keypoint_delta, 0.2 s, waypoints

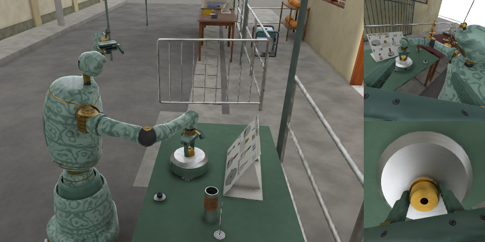R 45 945 1463, 0 100 0, -49 0 -87, 58. L -412 515 1884, 50 24 -83, -86 2 -51, 110. Base. Camera 1048, 0 46 89, 100 0 0

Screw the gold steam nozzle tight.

R500500501518500467482499527 L500500500 B500500500
